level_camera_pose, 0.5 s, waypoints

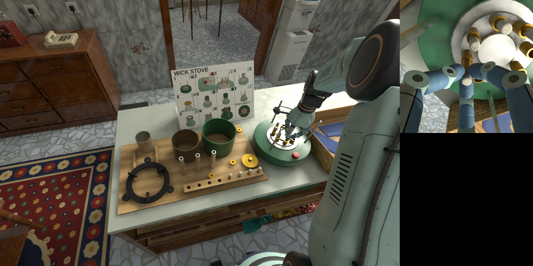R 378 578 474, 0 100 -1, 74 0 67, 7, tips 0 -11 146, 10 6 146, -10 6 146. Base. Head -12 50. Camera 1534, 0 77 64, 100 0 0
R595644369500600499574500567007t500500500i500500500m500500500 B500500500 E500500

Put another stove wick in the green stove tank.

R595648369500600499574500567000t500507496i490494494m510493494
